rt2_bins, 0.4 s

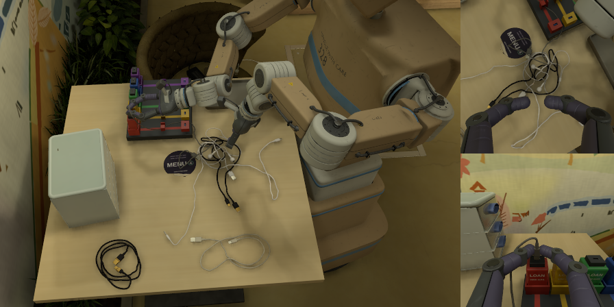R 665 -173 124, 93 -27 -25, -29 -96 -4, 3, tips 0 -11 145, 0 9 146. L 417 35 142, 22 -26 -94, -65 -76 6, 18, tips 0 17 130, 0 -17 131. Base. Camera 685 730 1124, -20 -53 -82, -94 34 1

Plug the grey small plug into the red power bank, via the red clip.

0 128 127 125 128 128 128 255 128 128 128 128 128 128 128 128 128 128 128 128 219 128 128 128 128 128 128 128 128 128
